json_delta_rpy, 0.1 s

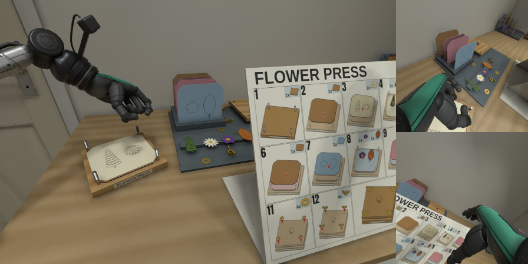R 450 -341 337, 43 0 -91, 91 0 43, 96, tips 15 -12 123, 21 106 124, 4 106 125, -13 107 122, -28 104 102. L 629 124 121, -38 -57 -73, -92 33 22, 20, tips 17 -22 106, 17 -71 108, 6 -44 75, -10 -40 66, -22 -39 59. Base. Head -1 13. Camera 237 -1 322, 86 -1 -52, -1 -100 0

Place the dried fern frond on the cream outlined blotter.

{"left": {"position": {"x": 2.8, "y": -9.3, "z": -2.5}, "rotation": {"roll": 1.8, "pitch": -3.4, "yaw": -5.2}}}
